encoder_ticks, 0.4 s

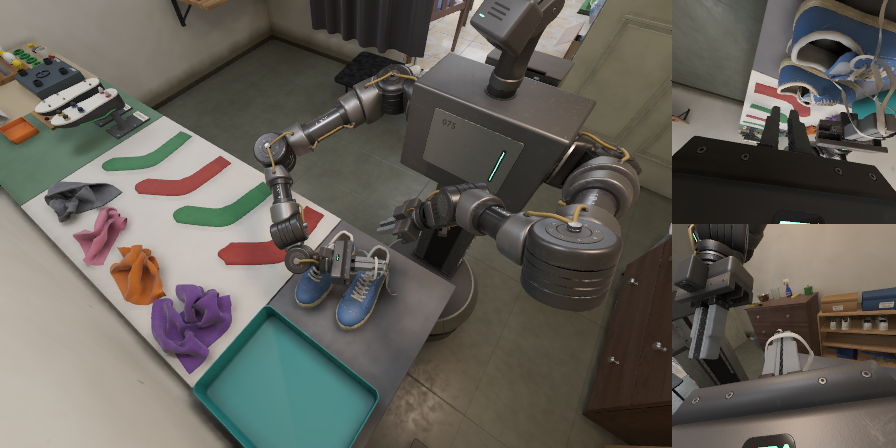R joints 72 33 -97 90 -16 64 -126, 434 -31 183, -56 83 0, 83 56 0, 1. L joints 111 2 -113 138 -34 -36 -41, 337 -87 191, 20 -65 -73, 96 29 0, 12. Torso joints 720. Base. Camera 767 148 920, -41 -39 -83, -65 76 -4
2866,2420,944,3069,1868,2775,617,1,3311,2073,767,3613,1665,1640,1583,12,720,0,0,2048

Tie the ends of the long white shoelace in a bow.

2866,2421,946,3071,1866,2773,616,0,3000,2434,834,3657,1880,1712,962,6,719,0,0,2048
